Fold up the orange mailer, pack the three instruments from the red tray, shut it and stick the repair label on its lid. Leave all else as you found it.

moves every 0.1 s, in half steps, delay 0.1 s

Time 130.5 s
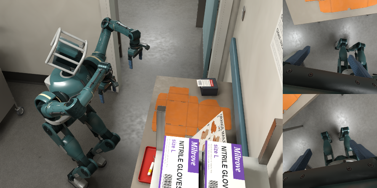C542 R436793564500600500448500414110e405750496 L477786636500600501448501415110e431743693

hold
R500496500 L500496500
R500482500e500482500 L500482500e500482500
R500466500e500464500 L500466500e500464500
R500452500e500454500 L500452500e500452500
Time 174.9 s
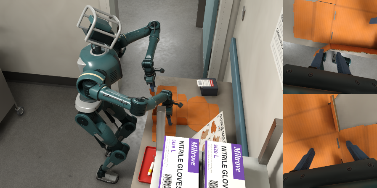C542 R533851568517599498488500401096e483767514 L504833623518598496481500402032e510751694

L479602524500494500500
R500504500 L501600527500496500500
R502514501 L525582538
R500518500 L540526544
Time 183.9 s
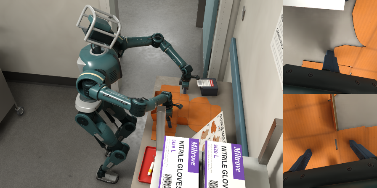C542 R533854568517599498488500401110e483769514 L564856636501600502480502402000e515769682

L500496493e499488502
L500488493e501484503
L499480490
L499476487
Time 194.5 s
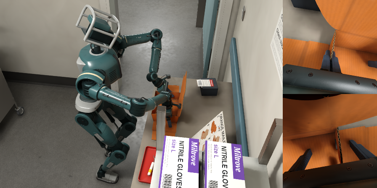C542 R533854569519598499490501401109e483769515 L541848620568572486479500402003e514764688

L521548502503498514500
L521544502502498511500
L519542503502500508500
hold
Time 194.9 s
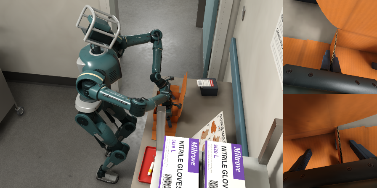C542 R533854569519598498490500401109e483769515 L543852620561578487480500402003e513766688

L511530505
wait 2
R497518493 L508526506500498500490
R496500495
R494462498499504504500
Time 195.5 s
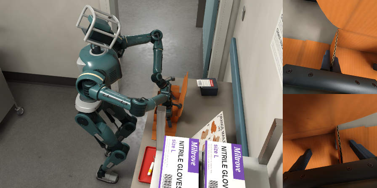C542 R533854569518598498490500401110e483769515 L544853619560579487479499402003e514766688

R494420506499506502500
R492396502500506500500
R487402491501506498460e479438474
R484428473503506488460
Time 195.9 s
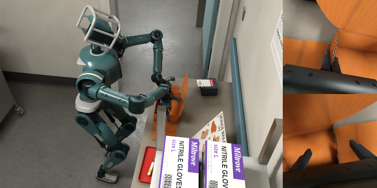C542 R531837569518598497486500401110e481762512 L544853620560579487479499402002e514766688

R483456460507506476460
R480478443509504468460
R478488435509502465460
R477498430509502465460
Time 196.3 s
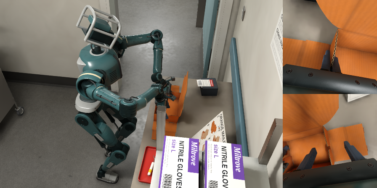C542 R526828559536593502483508402075e471755500 L544853620560579487479499402002e514766688

R480506426511502466460
R478512418514502476460 L508526506494498501500
R478520411517502485460 L508524506486498503500
R480526407519502493460 L508524506481498504500
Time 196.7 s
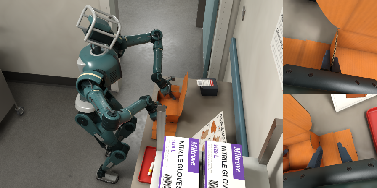C542 R521828543555583509485520403039e450760483 L544853620560579484479496402002e513766689

R483534407521500497465 L507524504483498503500e486534536
R488548417524500497500 L507524504489498502500e490530522
R491568434527500496500
R496586466527500496500
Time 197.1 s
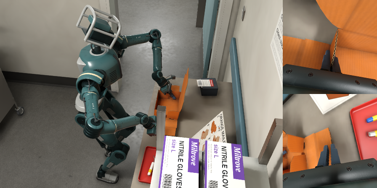C542 R518836525558579522485536408003e428764476 L544853620558578476479486403002e511769695

R502592497524500497500
R509564530516500498500
R512528544
R508504534
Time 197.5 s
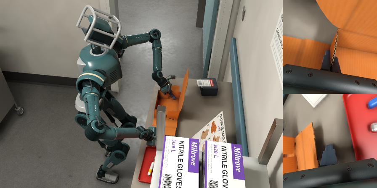C542 R518851526559573533486550414000e430770477 L544853620558578476479486403002e511769696

hold
hold
hold
R503490502500500500500
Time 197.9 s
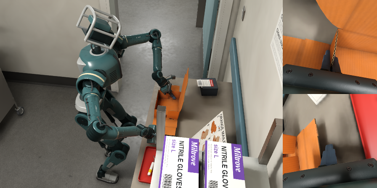C542 R518851529559574533486550414000e431772477 L544853620558578476479486403002e511769696

R504478505 L507524504503498499500
R504476505 L505524503508498498500
R504480505 L505524503514498497500
R505482511 L505526503517498497500
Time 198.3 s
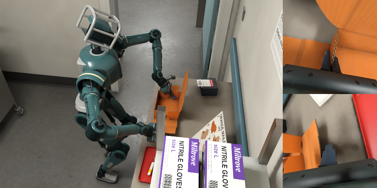C542 R518847530559573533486550414000e430770477 L544853620559578479479489403002e511769695

R506480516 L505526503518498498500
R508468524 L505526503514498497500
R509454530 L506526506508498498500
R509448540 L506526506
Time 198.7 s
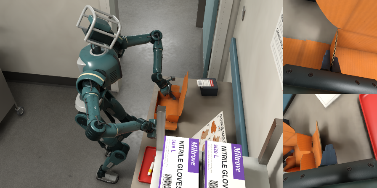C542 R519841534559573533486550414000e430769477 L544853619560579486479498402002e513767690

R512450544500500500522
R518456545
R522466543502500501537
R522484543
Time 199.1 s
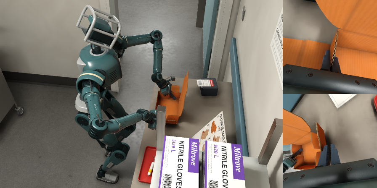C542 R521831543559573533487550414012e433767477 L544853619560579486479499402002e513767689

R521500541500500500536
R520512538 L506528506
R521514533500500500532 L506530506
R517516528 L506532506
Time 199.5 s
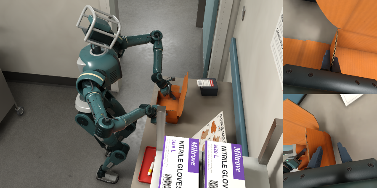C542 R525830551559573533487550414048e441768480 L544853619560579487479500402002e513767689

R514514526500500500520
R509518526502500501500
R509520526503500502496e522508510
R510518528504500501500e522508510
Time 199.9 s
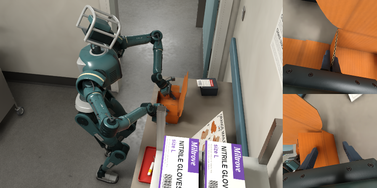C542 R526832556560573534487551415072e447771482 L544853619560579487479500402002e513768689

R509516533503500499486
R509514533502500501500
R509514530499500502485
R508510527496500502500
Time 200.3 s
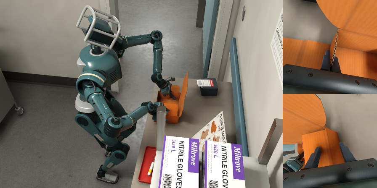C542 R528834562560571536487553416049e451773484 L544853619560579487479500402002e513768689

R508512524491500503496
R506512521482498505500
R504514515471498507500
R504520508466500508500
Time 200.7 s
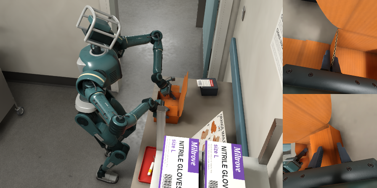C542 R528835566559575529486545412041e457774488 L544853619560579487479500402002e513768689

R504524505466500508500
R502528504466500508500
R502536504466500508500 L506530506
R502540504466500508500 L504522505
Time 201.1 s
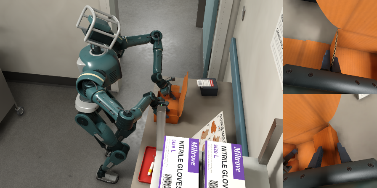C542 R529838568556582510485523404041e467772495 L544853619560579487479500402002e513768689

R502536497468500508500 L502512504
R502534494474500507500 L502504504
R500534493482500505497 L501496503
R498540489488500504500 L501494503
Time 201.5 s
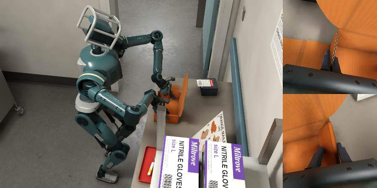C542 R529844568554584495484504401041e475772503 L544853619560579487479500402002e513768689

R496544485493500503493
R494544484 L503498499
R494542484498502506490
R494534484496502507490
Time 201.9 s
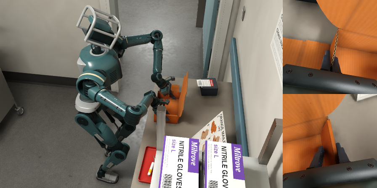C542 R529846567555583493485502401033e476774504 L544852620560579488480501402002e513767689

R496526485496502507490
R494522484496502507490
R496518485497502505490
R494516487495502504490
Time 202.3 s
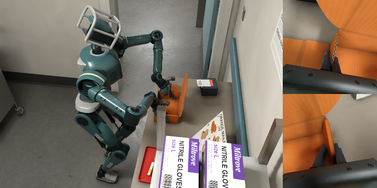C542 R529848566554584494485503401023e475774503 L544852620560579488479500402002e513767689

R495514489495502504490
R497512491495502504490
R496512492495502504490
R496510492495502504491
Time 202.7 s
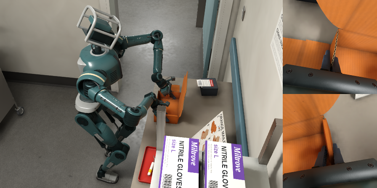C542 R529848565554584494485502401017e474774503 L545852620560579488479500402002e513767689

R496506495495502504491
R496502495495502504492
R496498495495500504493
R496498495496500502493
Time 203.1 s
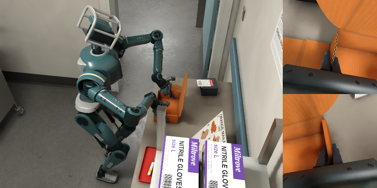C542 R529848565553584493484502401014e474774503 L545852620560579487479500402002e513767689

R498500496496500502493
R498502496496500502494
R499502497496500502494
R498502499496500502495
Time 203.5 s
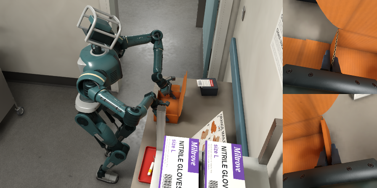C542 R528847565553584492484501401009e474774503 L545852620560579487479500402002e513767689

hold
R498502499499500502500
R498504499
R497514501499500502507
R497526501
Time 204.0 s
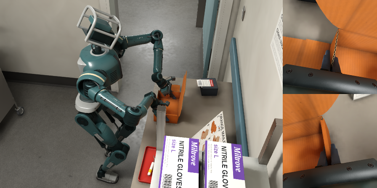C542 R528847565553584492484500401008e475774503 L545852620560579488479500402002e513767689

R497530498
R497536498e507512512
R497540498497500505507
R497540498
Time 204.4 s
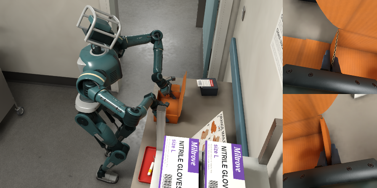C542 R528849565554584492484501401009e475775503 L544852620560580489480501402002e513767688

R497540498498500503500 L501498498
R497542498
hold
hold
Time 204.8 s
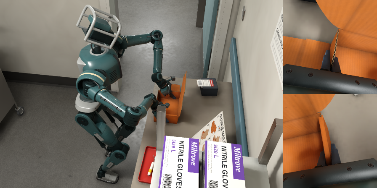C542 R528851565553585493484502401009e475775504 L544852620560580489480501402002e513766688

hold
R499540497
R499542497
R499542497
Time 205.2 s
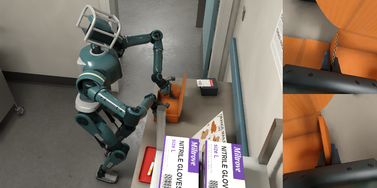C542 R528851565552585493484502401009e475775504 L544852620560579489480501402002e513767688

hold
hold
R495522497497500498490 L502496497
R493504496497500498510
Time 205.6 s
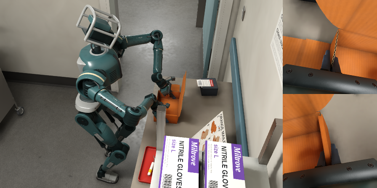C542 R528851565552585493484502401009e475775504 L544852620560579489480501402002e513767688

R493500496495500497507 L503494499
hold
L501500503
hold
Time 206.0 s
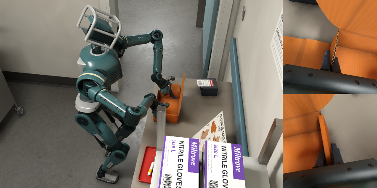C542 R527850565551585492484500401016e475775504 L545851619561578488479501402002e513766688

R503502499
R506496499499500497484
R507492500
R506492499
hold
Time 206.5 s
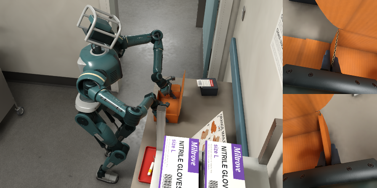C542 R528850565551585492484500401008e475774504 L545851619561578488480500402002e513766689

hold
hold
R502506501499500497507
R502512501
R500518500
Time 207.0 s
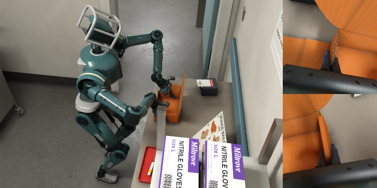C542 R528849565552585492484500401008e475774504 L545851620561578488480500402002e513767689

R499518497
R499526497
R499530497
R499534497
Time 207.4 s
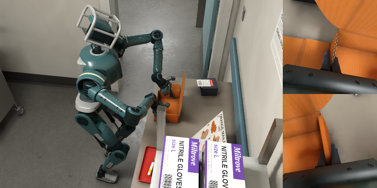C542 R528850565552585493485501401009e475775504 L545852620560579489481501402002e513766688

R498538496
R498538496
hold
R498536496495502497500
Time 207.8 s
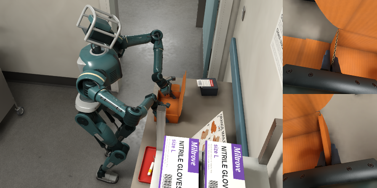C542 R529851565551586494485502401009e475775504 L544852620559580490481502402002e513766688

hold
hold
R498540496
R496542495
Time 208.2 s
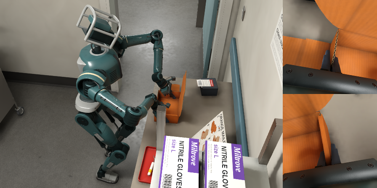C542 R529851565551586494485502401009e475775504 L544852620559580490481502402002e513766688

hold
R496542495
hold
hold
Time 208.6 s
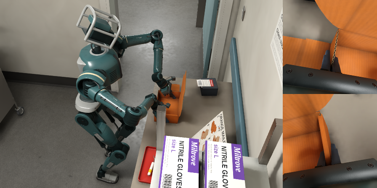C542 R529851565551586494485502401009e475775504 L544852620559580490481502402002e513766688

R493522496495502497490 L502494494
R492506494495502497510 L502492494
R492504494495502497507 L501492496
R495504497
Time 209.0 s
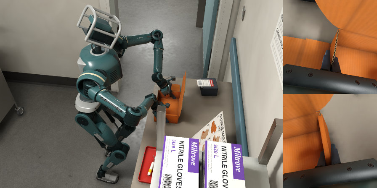C542 R528851565552585493484502401009e475775504 L544852620559580489480502402002e513766688

hold
R498508499
R500502500498500499500
R504494501498500499484
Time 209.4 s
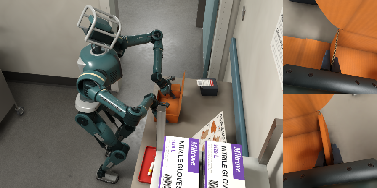C542 R528850565552585492484500401016e475775504 L545851620561579489480502402002e513766688

R504492501
R503492499
hold
R502498501
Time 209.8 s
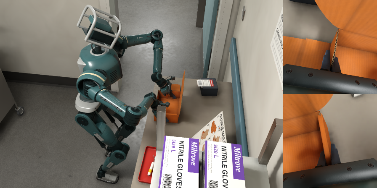C542 R528849565552585492484500401008e475774504 L545851620561578488480500402002e513766689

hold
hold
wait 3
R500498500
hold
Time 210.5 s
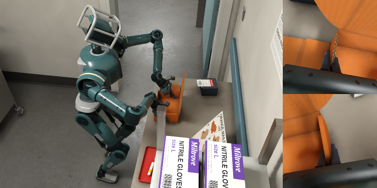C542 R528849565552585492484500401008e475774504 L545851620561578488480500402002e513766689

hold
hold
R502510501499500497507
R502520501
R499524497
